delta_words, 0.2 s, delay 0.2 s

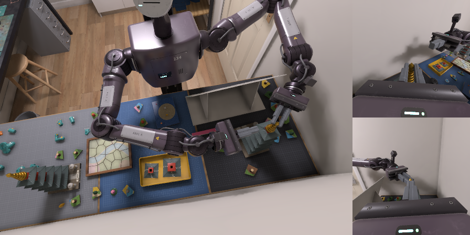R 227 576 184, 97 0 26, 26 0 -97, 0. L 329 612 223, -48 28 -83, -87 -4 49, 14. Base. Camera 897, -7 92 38, 100 8 0

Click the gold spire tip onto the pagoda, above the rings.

R away 1 tipaway 0 open 40 L up 1 tipnear 1 open 20 B500500500
